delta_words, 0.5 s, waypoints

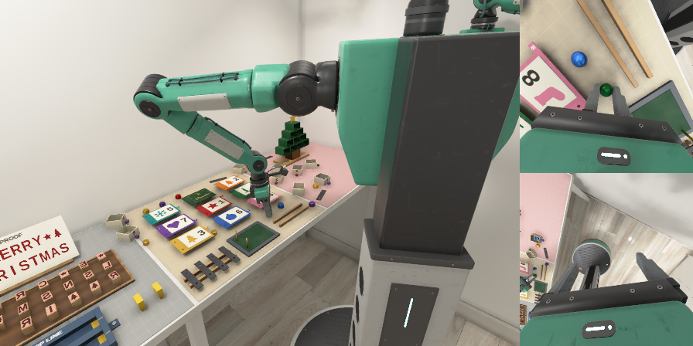R 719 122 1000, 0 100 0, 98 0 -20, 110. L 1 579 870, 18 98 -1, -4 0 -100, 25. Base. Camera 1366, -2 43 90, 100 6 0

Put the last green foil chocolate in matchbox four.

R right 1 L right 12 up 54 away 16 ccw 1 close 2 B500500500
